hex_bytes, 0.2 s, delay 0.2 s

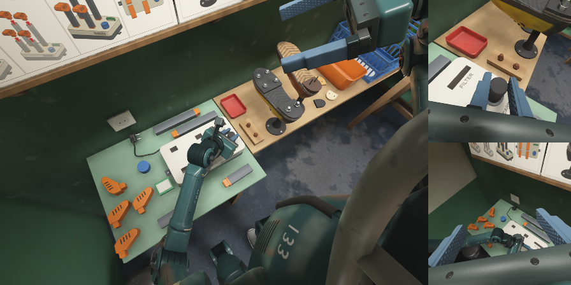R 114 204 272, -85 51 9, 13 4 99, 110. L 75 662 347, 50 58 64, 78 1 -63, 26. Base. Camera 797, 1 90 43, 100 -2 0

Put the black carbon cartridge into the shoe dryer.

8008008008008008000007D4800821800800800E0A800800800
